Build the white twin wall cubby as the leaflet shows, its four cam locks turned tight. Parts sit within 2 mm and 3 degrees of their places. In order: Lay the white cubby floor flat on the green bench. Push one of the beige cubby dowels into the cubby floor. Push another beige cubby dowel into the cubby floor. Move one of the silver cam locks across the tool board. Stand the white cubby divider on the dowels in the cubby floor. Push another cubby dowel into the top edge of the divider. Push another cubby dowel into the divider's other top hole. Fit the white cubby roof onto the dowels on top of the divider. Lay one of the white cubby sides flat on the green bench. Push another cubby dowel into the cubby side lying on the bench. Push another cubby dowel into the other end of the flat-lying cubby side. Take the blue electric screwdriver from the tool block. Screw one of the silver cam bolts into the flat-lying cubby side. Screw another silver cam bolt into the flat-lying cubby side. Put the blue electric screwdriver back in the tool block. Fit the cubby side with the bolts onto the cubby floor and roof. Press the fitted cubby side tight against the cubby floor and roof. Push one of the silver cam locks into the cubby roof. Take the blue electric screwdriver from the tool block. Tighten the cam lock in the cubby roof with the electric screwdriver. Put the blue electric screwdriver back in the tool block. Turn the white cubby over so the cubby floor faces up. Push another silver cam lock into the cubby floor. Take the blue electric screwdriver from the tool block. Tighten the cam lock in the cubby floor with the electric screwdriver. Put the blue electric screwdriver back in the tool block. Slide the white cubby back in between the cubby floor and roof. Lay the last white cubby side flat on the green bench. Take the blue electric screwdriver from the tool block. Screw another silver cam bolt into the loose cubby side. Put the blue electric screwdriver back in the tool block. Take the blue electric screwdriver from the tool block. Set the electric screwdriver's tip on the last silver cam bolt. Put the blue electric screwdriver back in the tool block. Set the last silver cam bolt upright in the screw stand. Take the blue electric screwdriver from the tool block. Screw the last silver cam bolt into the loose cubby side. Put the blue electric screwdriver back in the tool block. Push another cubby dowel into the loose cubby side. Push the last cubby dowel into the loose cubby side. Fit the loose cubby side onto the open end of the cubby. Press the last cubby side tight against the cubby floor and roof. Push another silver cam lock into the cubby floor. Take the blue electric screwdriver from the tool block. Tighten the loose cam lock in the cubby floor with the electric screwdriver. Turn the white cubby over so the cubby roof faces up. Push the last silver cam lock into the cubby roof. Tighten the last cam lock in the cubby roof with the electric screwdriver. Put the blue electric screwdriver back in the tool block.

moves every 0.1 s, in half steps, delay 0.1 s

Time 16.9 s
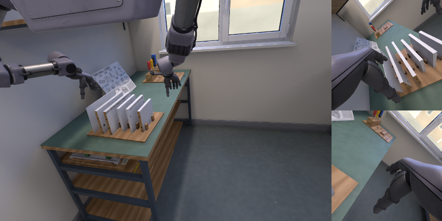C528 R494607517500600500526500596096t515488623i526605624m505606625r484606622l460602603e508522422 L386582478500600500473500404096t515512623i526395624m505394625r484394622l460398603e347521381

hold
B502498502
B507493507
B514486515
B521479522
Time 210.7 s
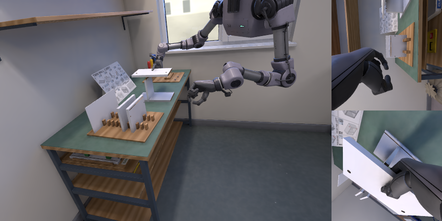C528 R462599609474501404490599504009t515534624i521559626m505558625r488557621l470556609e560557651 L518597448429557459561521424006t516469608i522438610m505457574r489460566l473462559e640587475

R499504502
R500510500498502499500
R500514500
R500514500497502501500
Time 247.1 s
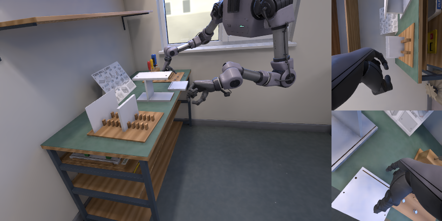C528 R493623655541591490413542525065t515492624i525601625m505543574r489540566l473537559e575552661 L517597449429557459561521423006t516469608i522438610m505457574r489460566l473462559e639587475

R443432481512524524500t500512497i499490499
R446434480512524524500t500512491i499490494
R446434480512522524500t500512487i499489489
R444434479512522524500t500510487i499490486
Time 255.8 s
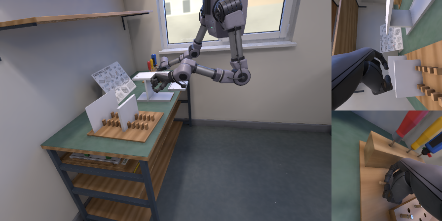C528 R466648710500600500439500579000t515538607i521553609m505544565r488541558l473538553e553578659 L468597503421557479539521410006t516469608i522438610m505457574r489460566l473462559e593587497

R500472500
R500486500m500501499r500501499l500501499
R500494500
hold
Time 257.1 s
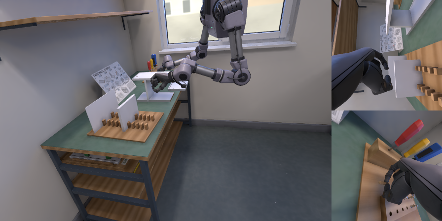C528 R475641704503597525426486565000t515538607i521553609m505545563r488542556l472540551e570582656 L468597503421557479539521410006t516469608i522438610m505457574r489460566l473462559e593587497

R539496468528478494500
R539496468526478494500
R541496469528478494500
R541496469528478494500
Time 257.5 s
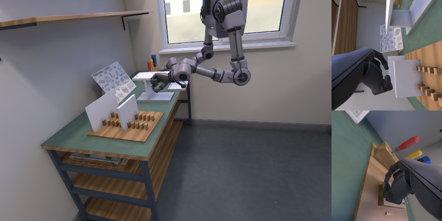C528 R484639698501589545415477548000t515538607i521553609m505545563r488542556l472540551e583584652 L468597503421557479539521410006t516469608i522438610m505457574r489460566l473462559e593587497

R541498469526478494500
R538498470528478494500
R540498471528478494500
R540498471528478494500
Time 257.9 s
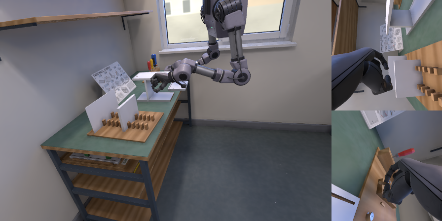C528 R493638692496578563408473528000t515538607i521553609m505545563r488542556l472540551e594583649 L468597503421557479539521410006t516469608i522438610m505457574r489460566l473462559e593587497

R539496473526478494500
R540496471529478493500
R542498472528478494500t503506498i500493495r500501499l500501499
R542498472526478494500
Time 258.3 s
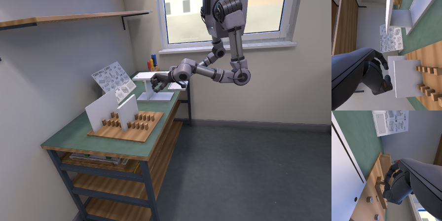C528 R501636686488563577404473507000t515538607i521553609m505545563r488542556l472540551e605581647 L468597503421557479539521410006t516469608i522438610m505457574r489460566l473462559e593587497

R539500475526480494500
R533504477524482495500
R524516484516486498500
R515524491509492499500
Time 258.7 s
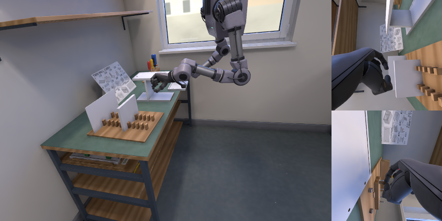C528 R508637682479550584403477490000t516537608i521553609m505545563r488543555l472540550e611578647 L468597503421557479539521410006t516469608i522438610m505457574r489460566l473462559e593587497

R505522498
R501512498501498498500
hold
R502502501500500500500
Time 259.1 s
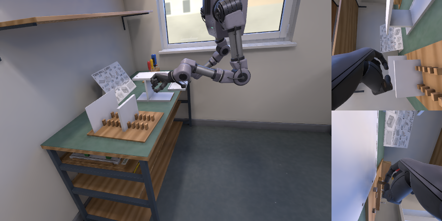C528 R509640681478549585403478488000t516537608i521553609m505545563r488543555l472540550e611578647 L468597503421557479539521410006t516469608i522438610m505457574r489460566l473462559e593587497

R500500500
hold
hold
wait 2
R498510504
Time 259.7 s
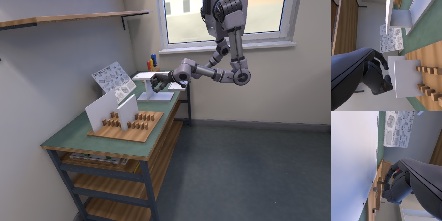C528 R509640681478549585403477488000t516537608i521553609m505545563r488543555l472540550e611578647 L468597503421557479539521410006t516469608i522438610m505457574r489460566l473462559e593587497

R498520506
R498518504
R498510499
R500506500
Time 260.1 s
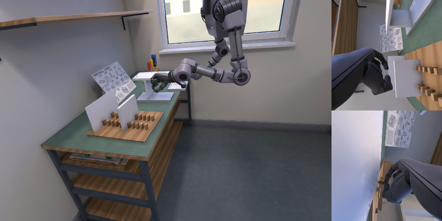C528 R508644682478548585403477488000t516537608i521553609m505545563r488543555l472540550e609579647 L468597503421557479539521410006t516469608i522438610m505457574r489460566l473462559e593587497

R500506500
R501504498
R502504496
R502506494
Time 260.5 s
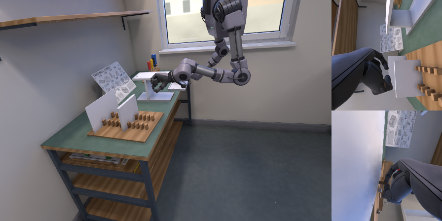C528 R508644681478549585403477488000t516537608i521553609m505545563r488543555l472540550e609580646 L468597503421557479539521410006t516469608i522438610m505457574r489460566l473462559e593587497

hold
R501502498
hold
hold
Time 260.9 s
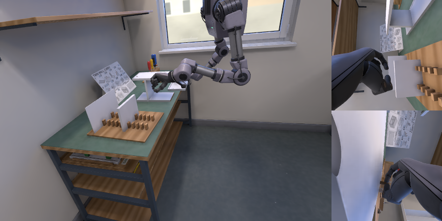C528 R509645681478549585403477488000t516537608i521553609m505545563r488543555l472540550e609580646 L468597503421557479539521410006t516469608i522438610m505457574r489460566l473462559e593587497

hold
hold
R502500496508500501500t501504499i500494496
R503502493517500505500t501503499i500496497
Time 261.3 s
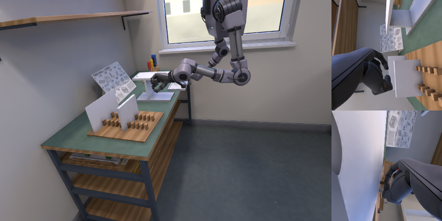C528 R509645681478547586403477487000t516537608i521553609m505545563r488543555l472540550e608580646 L468597503421557479539521410006t516469608i522438610m505457574r489460566l473462559e593587497

R504502491521500507500t501502499r500500501
R503502493522500505500t501501500i500497498m500500501l500500501
R502502494522500505500t500501500m500500502r500499502l500499502
R502502494519500506500i500498499m500500503r500499502
